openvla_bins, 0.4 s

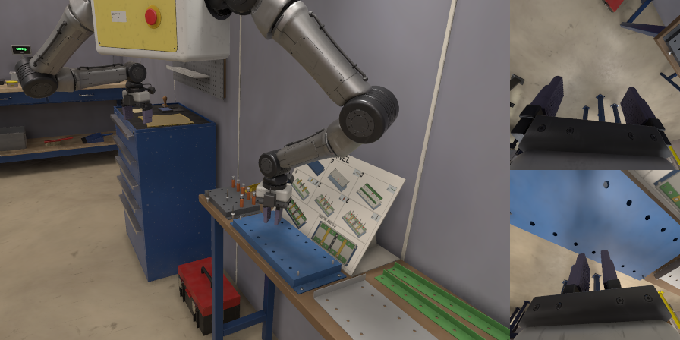R 52 142 1107, -3 94 35, 94 15 -31, 22. L -456 -203 1448, -3 94 35, 85 21 -48, 94. Base. Camera 625, 3 -94 -35

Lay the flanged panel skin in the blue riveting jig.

160 145 78 126 178 147 59 128 128 128 128 128 128 255 128 128 128
